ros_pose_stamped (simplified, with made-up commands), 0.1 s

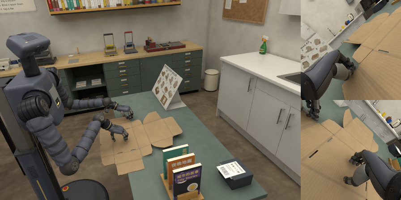R 427 -25 826, -1 1 -100, 100 1 -1, 51, tips 15 14 124, 21 80 125, 4 80 125, -12 81 122, -27 83 109. L 542 212 814, 35 -14 -93, -86 35 -37, 0, tips 13 -44 121, 22 -51 126, 4 -51 126, -13 -51 122, -27 -53 109. Base. Camera 390 -1094 1664, 21 86 -47, 96 -27 -6
right_pose: {position: {x: 0.4265, y: -0.0251, z: 0.8264}, orientation: {x: -0.704, y: -0.710, z: 0.000, w: 0.005}}
right_gripper: {position: 0.0513}
right_thumb: {thumb_x: 0.0151, thumb_y: 0.0137, thumb_z: 0.1244}
right_index: {index_x: 0.0208, index_y: 0.0798, index_z: 0.1249}
right_middle: {middle_x: 0.0038, middle_y: 0.0802, middle_z: 0.1253}
right_ring: {ring_x: -0.0124, ring_y: 0.0814, ring_z: 0.1217}
right_little: {little_x: -0.0272, little_y: 0.0825, little_z: 0.1091}
left_pose: {position: {x: 0.5422, y: 0.2117, z: 0.8139}, orientation: {x: -0.548, y: 0.815, z: -0.158, w: 0.106}}
left_gripper: {position: 0.0000}
left_thumb: {thumb_x: 0.0133, thumb_y: -0.0436, thumb_z: 0.1214}
left_index: {index_x: 0.0225, index_y: -0.0506, index_z: 0.1256}
left_middle: {middle_x: 0.0041, middle_y: -0.0509, middle_z: 0.1256}
left_ring: {ring_x: -0.0127, ring_y: -0.0511, ring_z: 0.1220}
left_little: {little_x: -0.0275, little_y: -0.0528, little_z: 0.1095}
base: {forward: 0.0000, left: 0.0000, turn_left: 0.000}

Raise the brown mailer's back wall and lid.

right_pose: {position: {x: 0.4268, y: -0.0248, z: 0.8262}, orientation: {x: -0.704, y: -0.710, z: 0.000, w: 0.005}}
right_gripper: {position: 0.0516}
right_thumb: {thumb_x: 0.0152, thumb_y: 0.0134, thumb_z: 0.1244}
right_index: {index_x: 0.0208, index_y: 0.0797, index_z: 0.1249}
right_middle: {middle_x: 0.0039, middle_y: 0.0800, middle_z: 0.1253}
right_ring: {ring_x: -0.0124, ring_y: 0.0812, ring_z: 0.1217}
right_little: {little_x: -0.0270, little_y: 0.0831, little_z: 0.1095}
left_pose: {position: {x: 0.5493, y: 0.2116, z: 0.8468}, orientation: {x: -0.548, y: 0.815, z: -0.157, w: 0.106}}
left_thumb: {thumb_x: 0.0137, thumb_y: -0.0422, thumb_z: 0.1221}
left_index: {index_x: 0.0218, index_y: -0.0498, index_z: 0.1257}
left_middle: {middle_x: 0.0035, middle_y: -0.0502, middle_z: 0.1252}
left_ring: {ring_x: -0.0126, ring_y: -0.0512, ring_z: 0.1220}
left_little: {little_x: -0.0274, little_y: -0.0529, little_z: 0.1094}
